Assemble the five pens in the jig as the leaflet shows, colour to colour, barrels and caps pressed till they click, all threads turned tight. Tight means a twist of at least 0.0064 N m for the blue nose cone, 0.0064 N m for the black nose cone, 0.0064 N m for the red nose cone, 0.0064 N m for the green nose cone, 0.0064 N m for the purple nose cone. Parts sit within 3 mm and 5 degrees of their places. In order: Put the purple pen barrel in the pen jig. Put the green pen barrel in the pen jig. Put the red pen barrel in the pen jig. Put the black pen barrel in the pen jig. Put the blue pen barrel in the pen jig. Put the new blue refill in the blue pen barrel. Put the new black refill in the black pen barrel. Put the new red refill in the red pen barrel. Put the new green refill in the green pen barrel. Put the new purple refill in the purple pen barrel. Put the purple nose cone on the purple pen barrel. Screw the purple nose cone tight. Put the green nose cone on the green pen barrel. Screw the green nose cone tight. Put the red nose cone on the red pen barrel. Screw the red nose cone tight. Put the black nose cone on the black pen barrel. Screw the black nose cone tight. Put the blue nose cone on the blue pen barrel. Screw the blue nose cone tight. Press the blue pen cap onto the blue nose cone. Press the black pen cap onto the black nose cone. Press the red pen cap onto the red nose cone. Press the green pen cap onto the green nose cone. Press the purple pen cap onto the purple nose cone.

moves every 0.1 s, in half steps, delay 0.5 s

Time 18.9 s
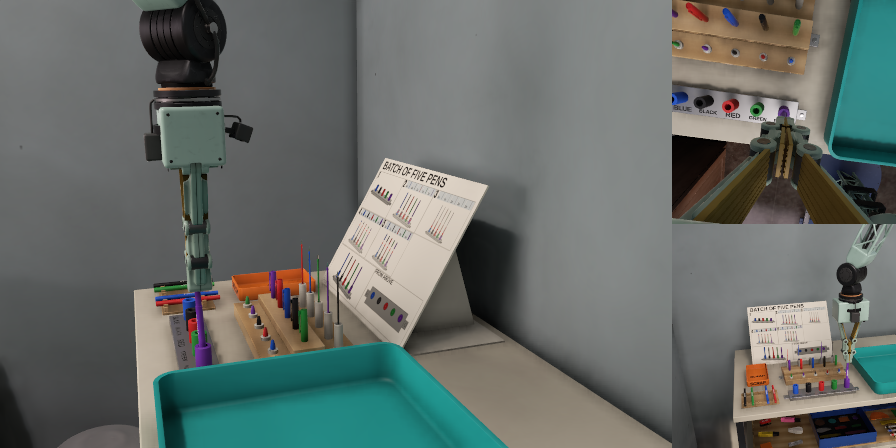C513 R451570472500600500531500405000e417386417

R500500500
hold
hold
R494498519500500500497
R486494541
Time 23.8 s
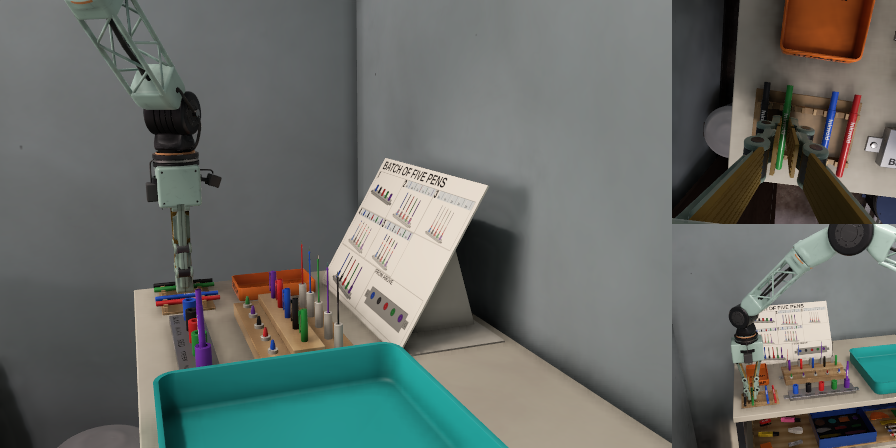C513 R421600568500600500531500405008e399446475

R518454434509500463500
R516464438505500465500
R513470445505502468500
R516476448506502469500
R514480449504500471500
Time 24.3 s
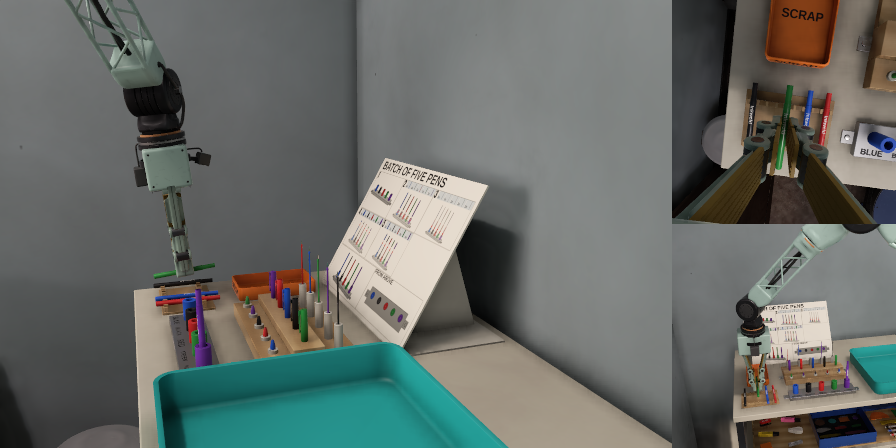C513 R423588560512599506531502405008e395432468

R514482449504502471500
R514488449506502469500
R513492448506502469500
R515494447507502468500
R517498440508502466500
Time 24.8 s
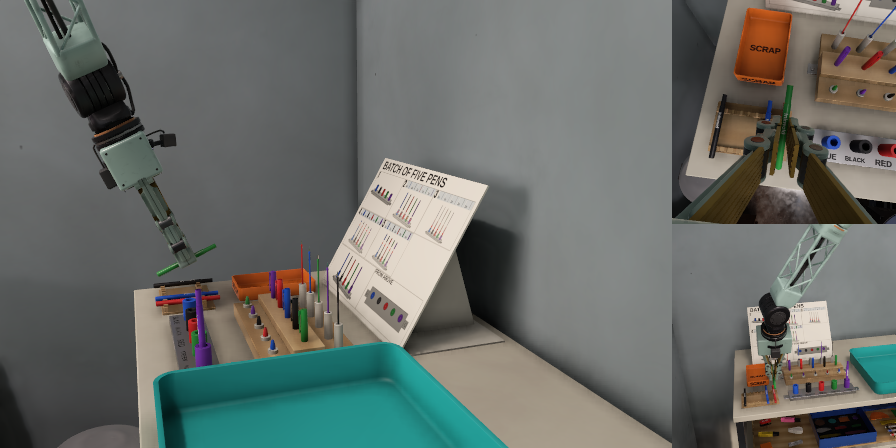C513 R428580544539591515531502405008e384413458

R518500434509502463500
R519500432510502462500
R520500433512502461500
R520498433511502459500
R517500433511504459500
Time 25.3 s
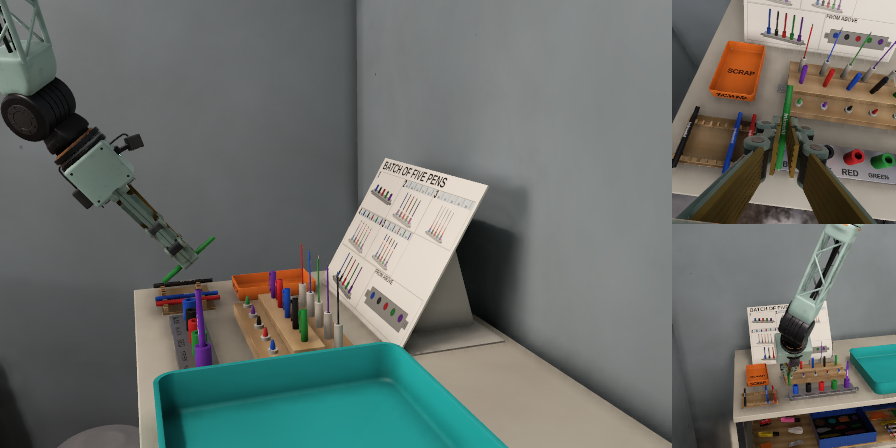C513 R431577529561576521531501405008e375409455

R519498432511504459500
R519498432511504459500
R519500432511504459500
R519500432512504458500
R518500434512504461500
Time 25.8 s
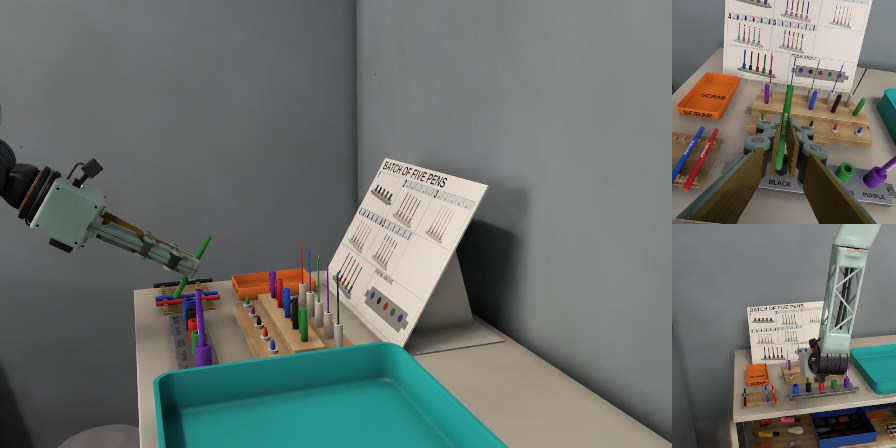C513 R436576511582550528532501405008e367417462

R514502439511502463500
R509514460508502473500
R505524479505502482500
R503518491
R501508497
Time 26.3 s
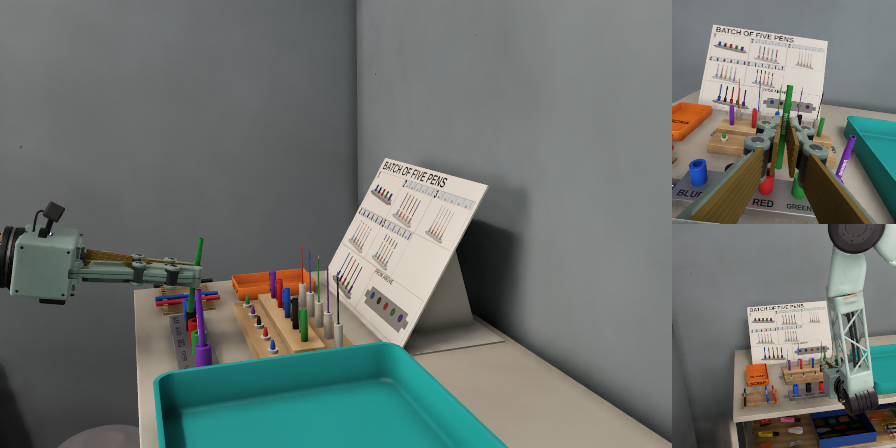C513 R441575492593517531532501405008e362440476

hold
hold
R500508500
R500514500
R498518501
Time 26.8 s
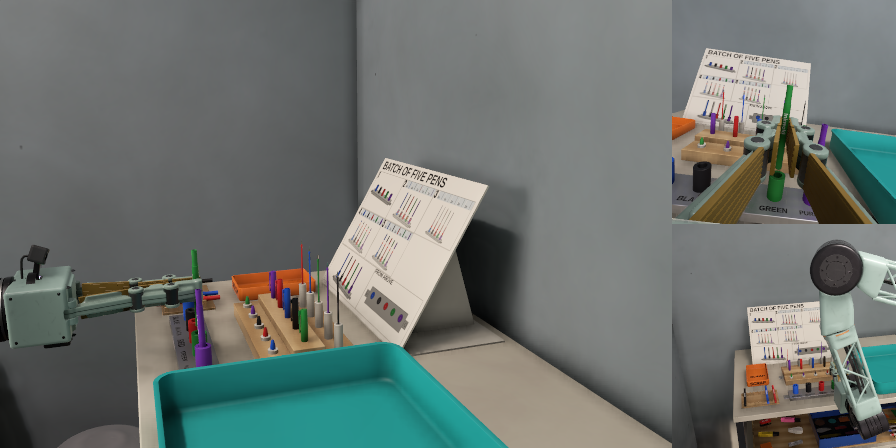C513 R443578484595500531531500405008e363464486

R500520500
R500524500
R500528500
R499528498
R500528500
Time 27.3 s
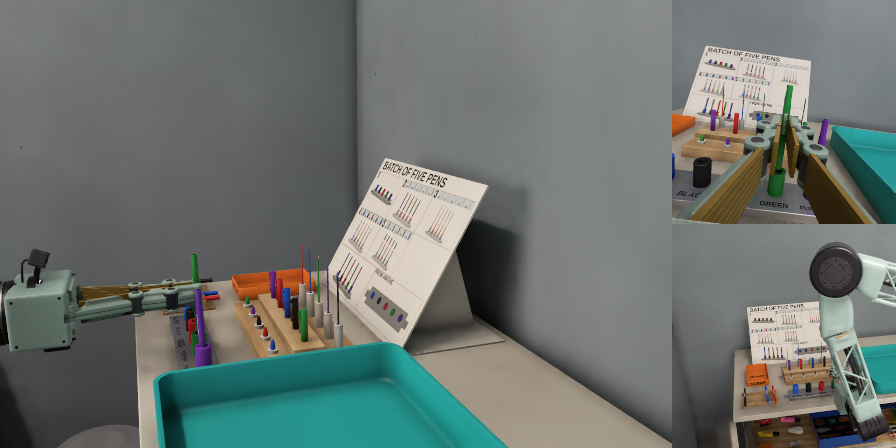C513 R443581484595500531531500405008e362465486

R500522500
R500518500
R500516500
R500516500
R500516500
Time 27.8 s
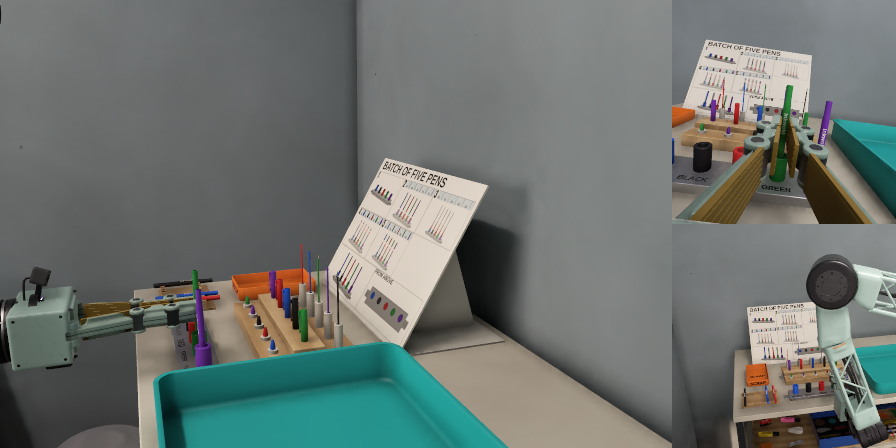C513 R443586484595499531531500405008e362473489

R500514500
hold
hold
R500506500
R500502500499500503510
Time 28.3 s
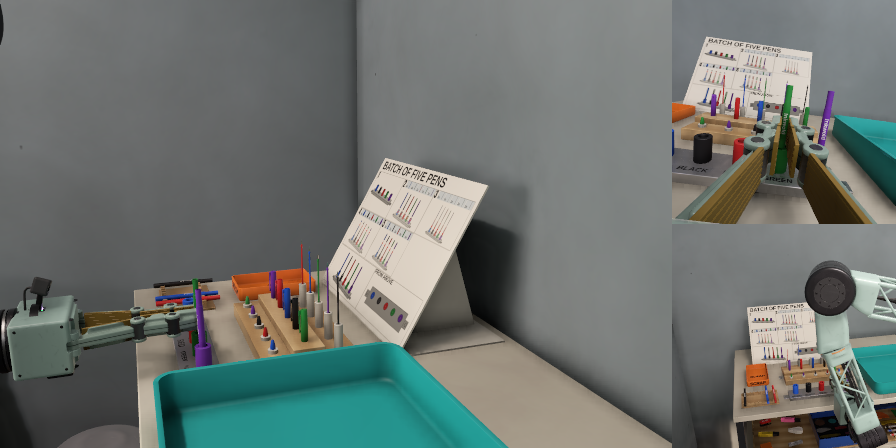C513 R443590484595499531531500405008e362477490

hold
hold
R500498500498500501500
hold
hold
hold
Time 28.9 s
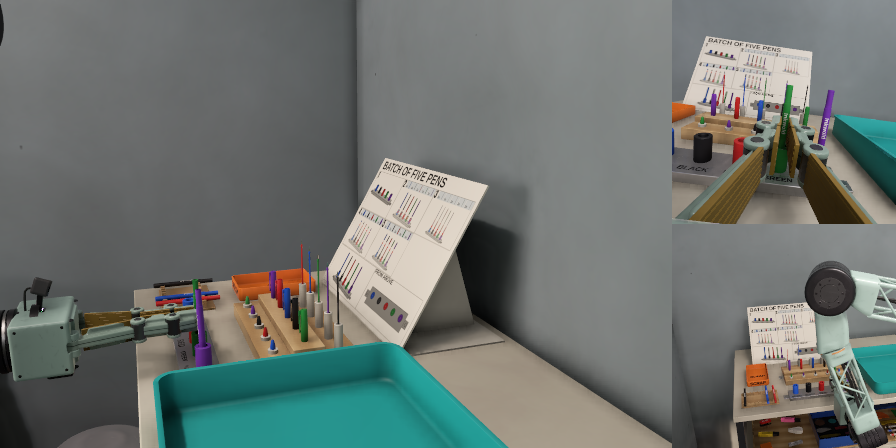C513 R443590484595499531531500405014e362477490

R481494494
R464486490499500503500
R460478505496500512500
R472476526493502522500
R481478540490502528500
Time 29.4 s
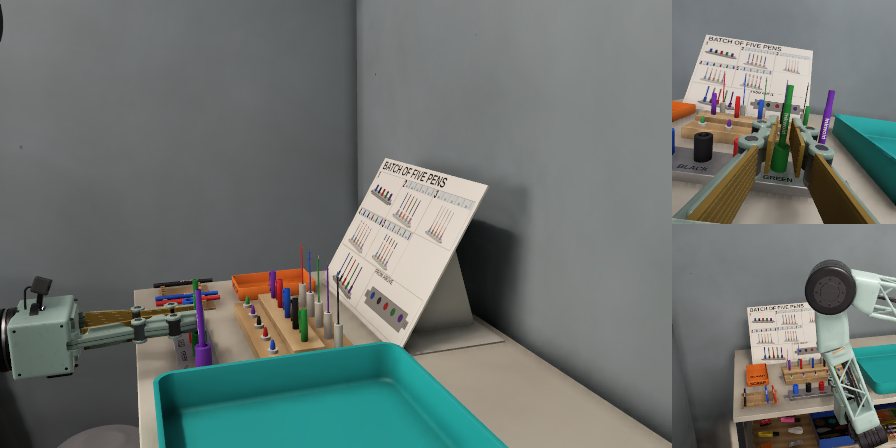C513 R443590484595500531531500405019e362476489

R490482546489502534500
R495480549489500537500
R494480552487500538500
R495480554488500539500
R494480555488498539500
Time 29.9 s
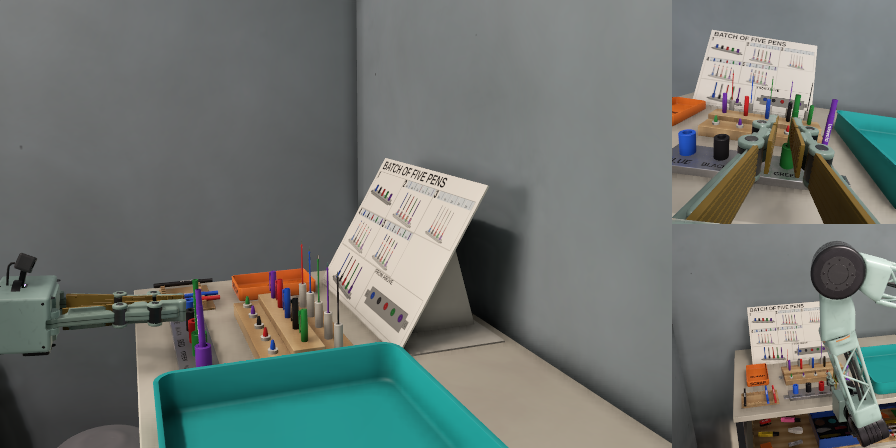C513 R435586487595511531531500405019e354464486

R494480552488498539500
R494482552489498541500
R494486552489498541500
R495490554489498541500
R495498554490498538500
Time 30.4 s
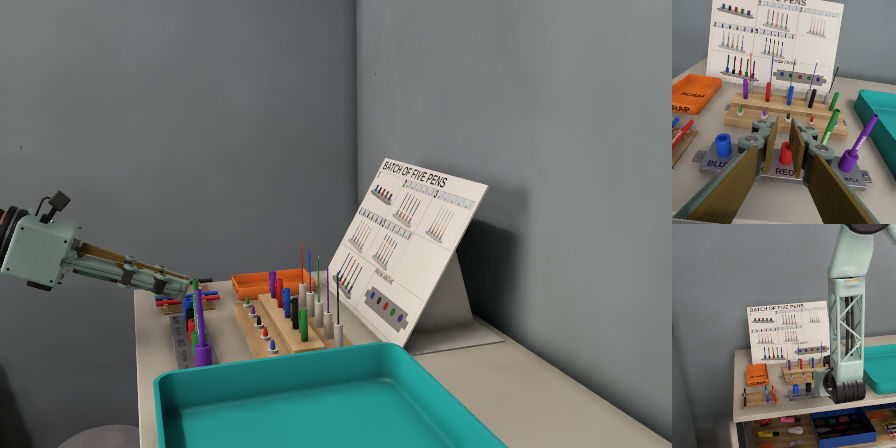C513 R433581501586543526529499404019e360430470

R497504548491498537500
R497508546492498534500
R498510540494498531500
R497514538495498528500
R498516536494498526500
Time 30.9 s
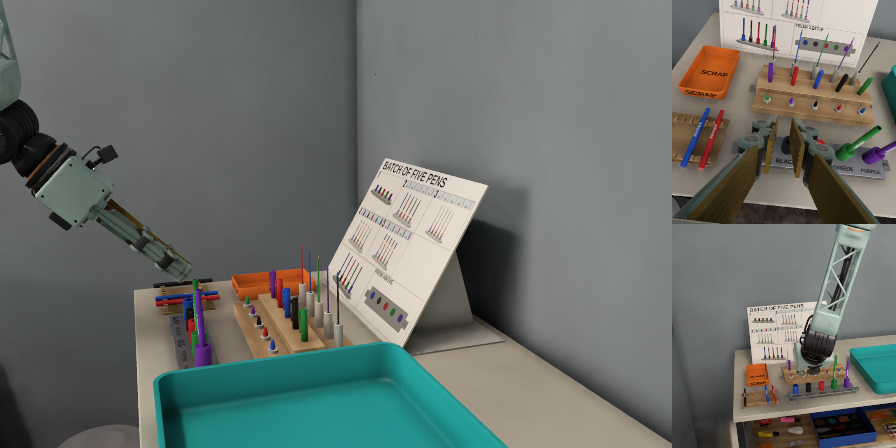C513 R432577514569570520529499404019e371408455

R496520534494498526500
R498522533494500526500
R498526533492500527500
R496532534492500527500
R496536537493500529500
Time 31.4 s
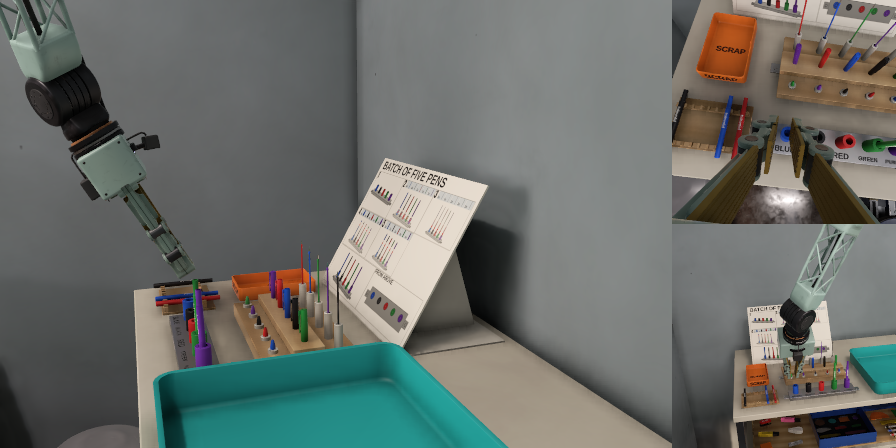C513 R430579527544589513530499405019e382406451

R496536537493500532500
R495538539491500533500
R494532531494500526500
R494524519496500519500
R496512505
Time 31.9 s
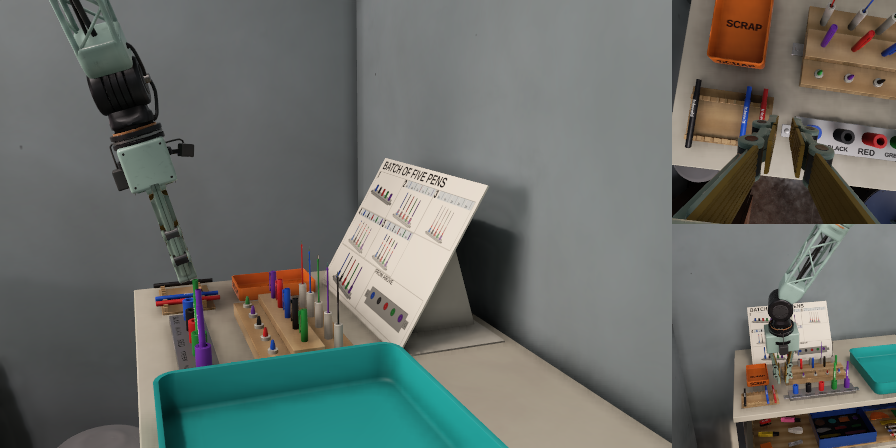C513 R429585538522597506530499405019e392413456

hold
hold
hold
hold
hold
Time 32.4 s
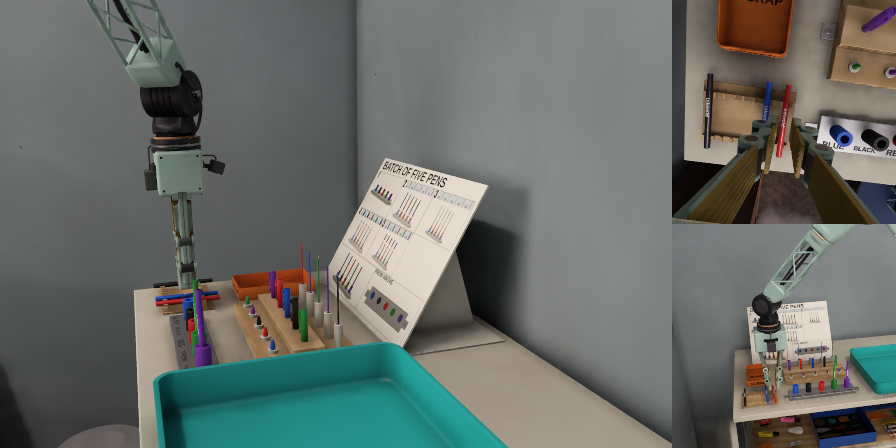C513 R428591546502600500531499405019e402427463

R498520501
R498538501
R500542500
R499530498
R500514500
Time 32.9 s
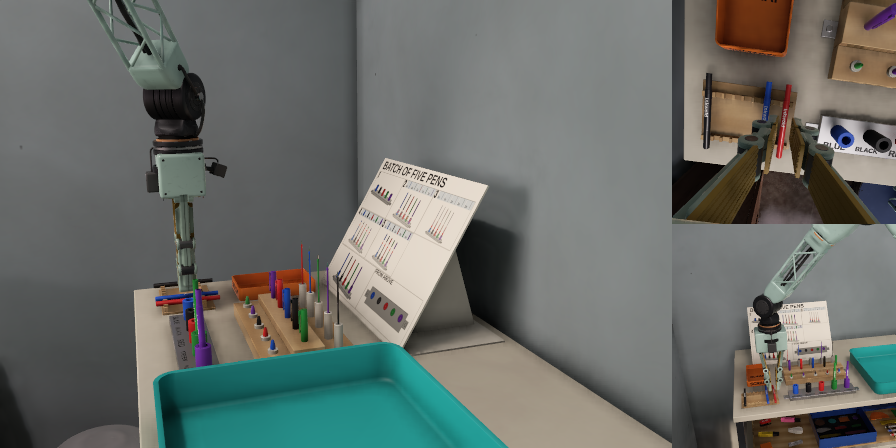C513 R428592546500600500531500405019e403427463

hold
hold
R500500500500500500481
hold
hold
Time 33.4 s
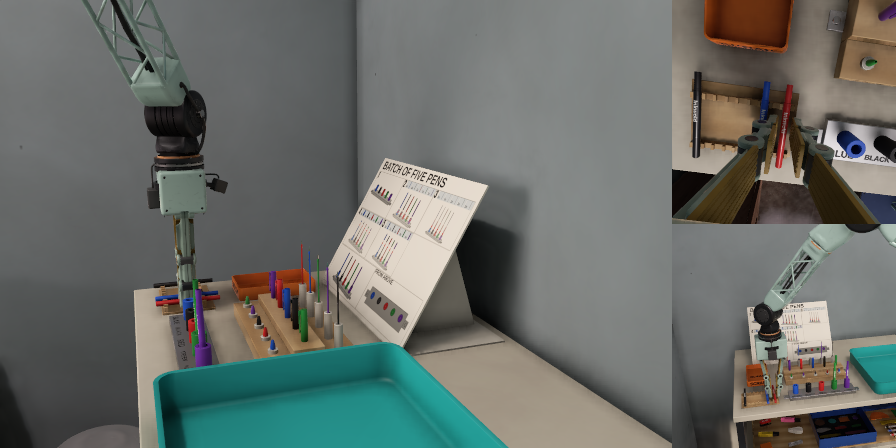C513 R428600546500600500531500405019e404432466

hold
hold
hold
R500478500
R502456496501500497500
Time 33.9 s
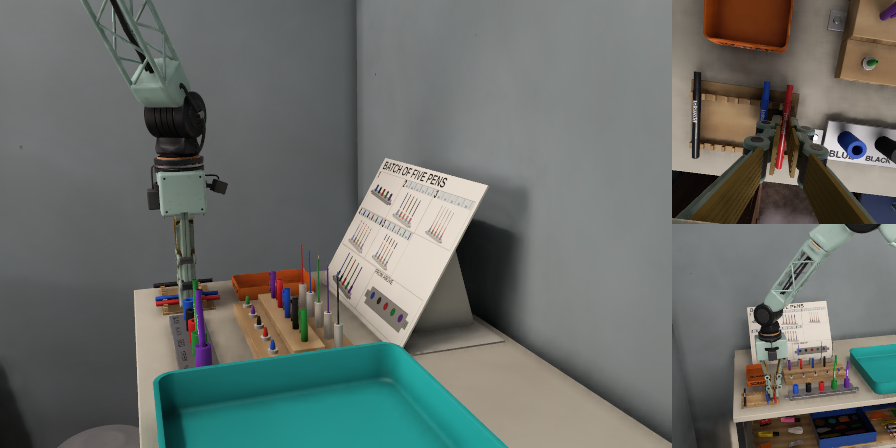C513 R428600546500600500531500405009e404432466

R505442482504500485500
R506448469508500473500
R507452464509500467500
R508458466507500468500
R507468468506500469500
R506472469504500471500
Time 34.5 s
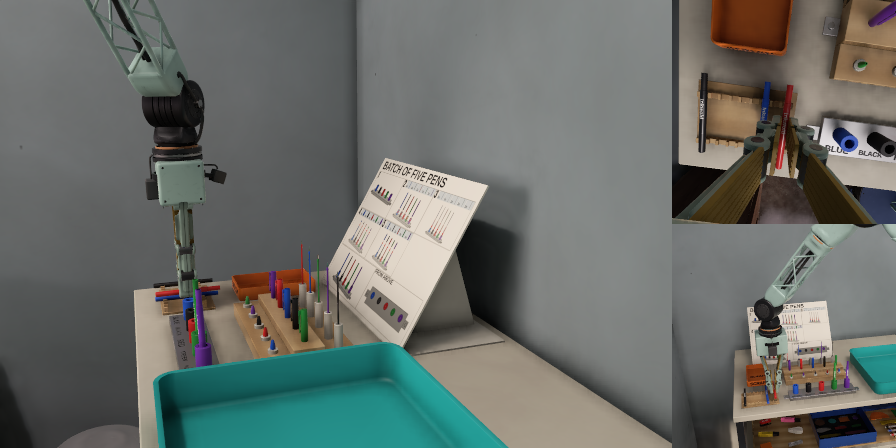C513 R429594546502600501531500405008e403429464

R504476471504500471500
R505480472507502471500
R505484472507502471500
R505486472507500471500
R507488471507500471500
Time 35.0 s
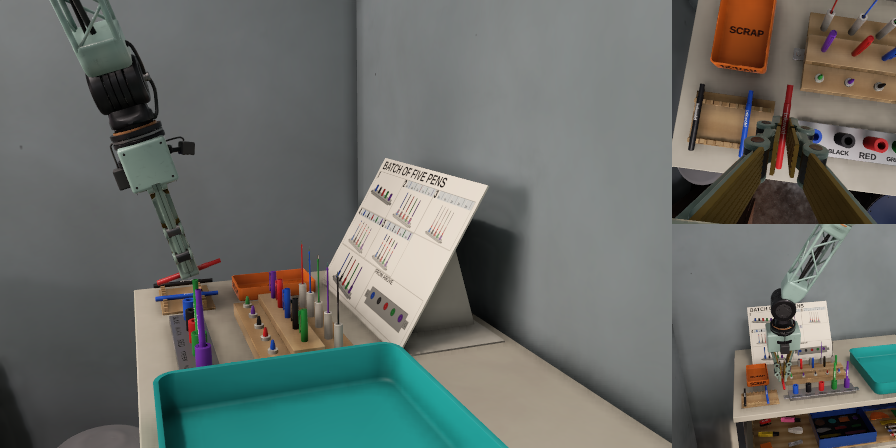C513 R431583536528595511531501405008e392412455

R507492468507502468500
R508498466508502466500
R509498463510502462500
R507498461512500461500
R507500461512500461500
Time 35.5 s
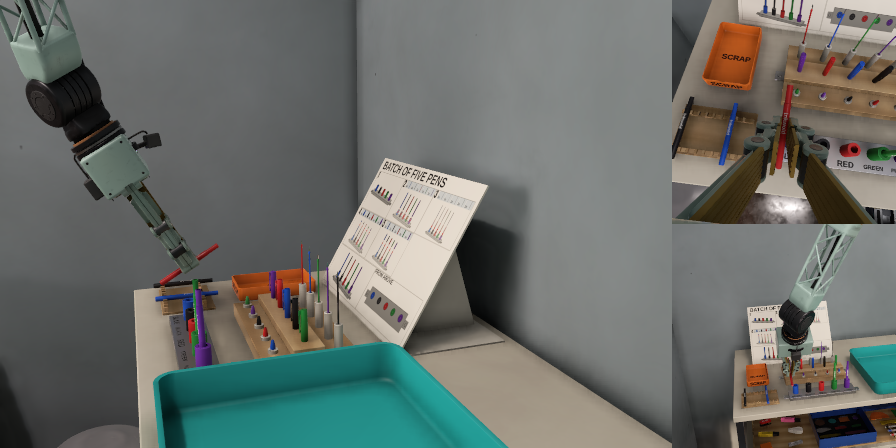C513 R432578528550585517531501405008e382406452

R509500460512502461500
R509500460511504459500
R509498460511502459500
R507500461511502459500
R509498460512502461500
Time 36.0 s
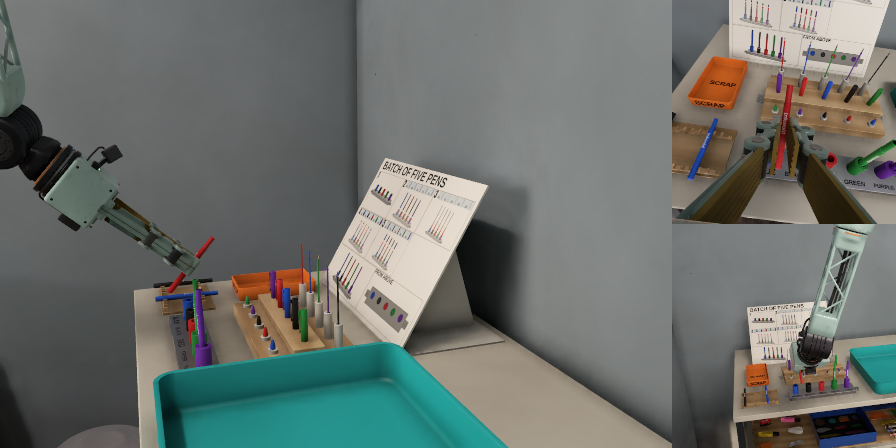C513 R434576518573564525532501405008e372410456

R507500461512502461500
R507498461514502459500
R506500462512502461500
R506510469510502469500
R502522482505502479500
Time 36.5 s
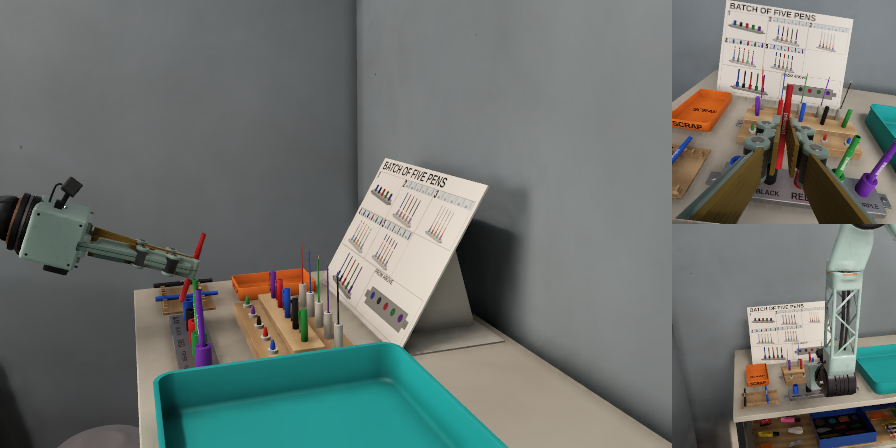C513 R437576507589533530532500405008e362428469

R502522492502502489500
R501512497
hold
hold
R500502500
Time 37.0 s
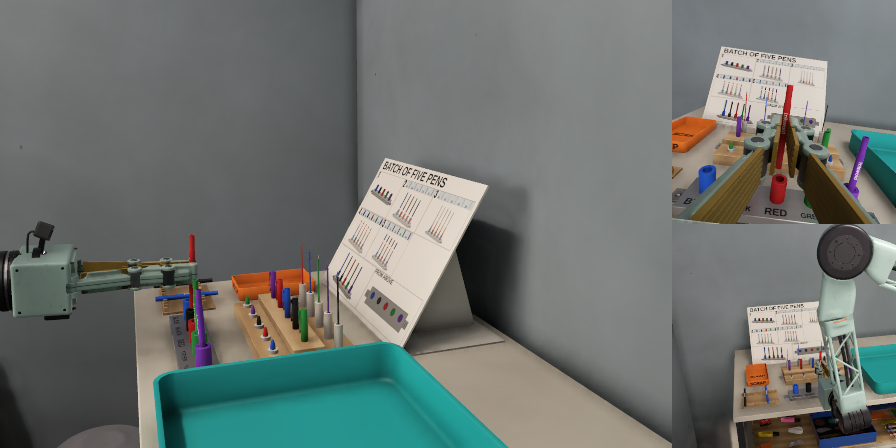C513 R438576498595504532532500405008e358454482

R500508500
R500514500
R500518500
R500520500
R500522500
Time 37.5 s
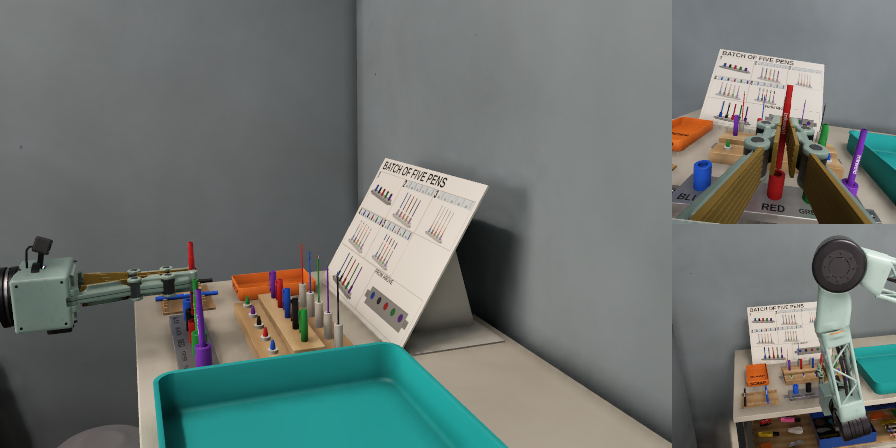C513 R439579497595500531531500405008e358461485

R500526500
R500528500
R500528500
R500522500
R500520500
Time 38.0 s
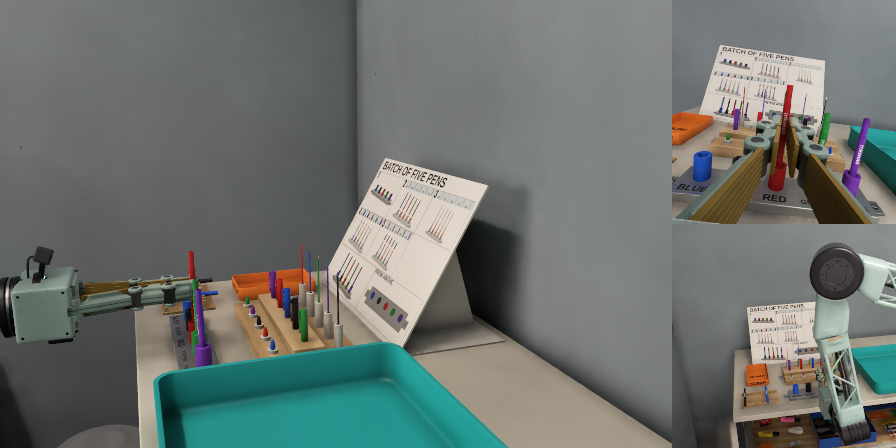C513 R439583497595500531531500405008e358465486

R500516500
R500516500
R500516500
R500516500
hold
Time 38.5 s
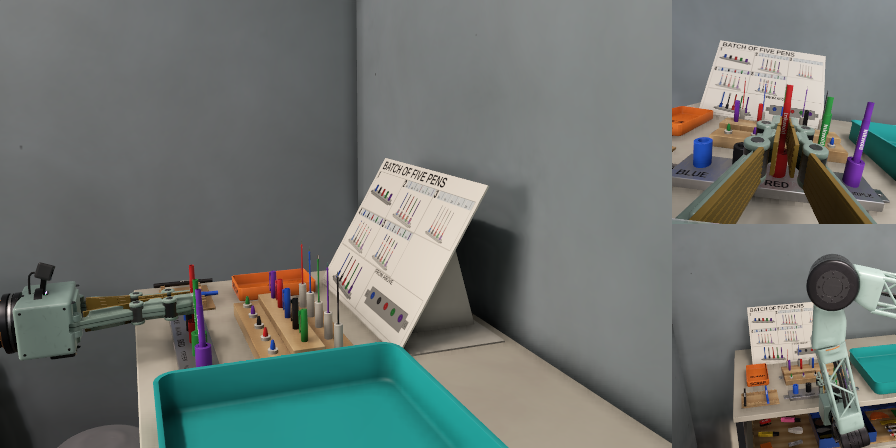C513 R439588497595499531531500405008e358472488

hold
R500506500
R500502500499500503510
hold
hold
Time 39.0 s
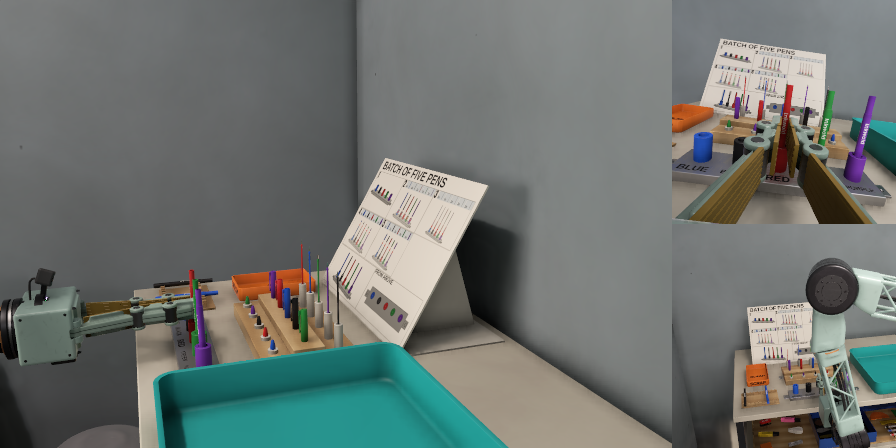C513 R439590497595499531531500405008e358475489

hold
R500498500
hold
hold
hold
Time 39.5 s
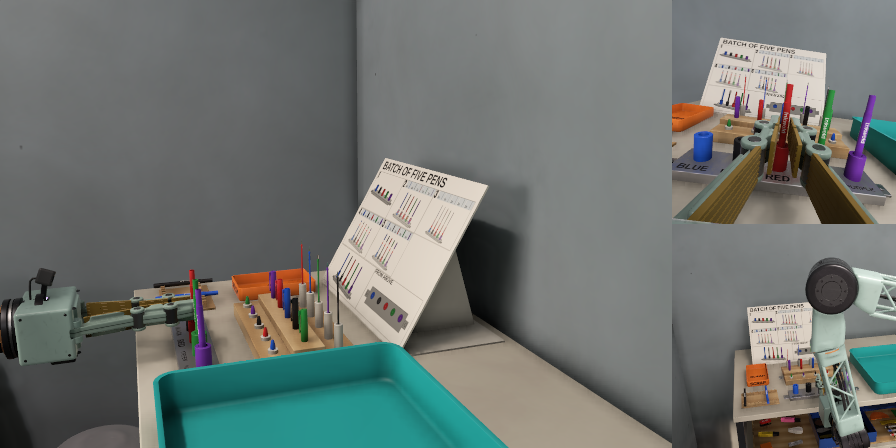C513 R439590497595499531531500405014e358474489

R481492494
R464484493499500503500
R458478509496500512500
R468478531493502522500
R479478551490502531500
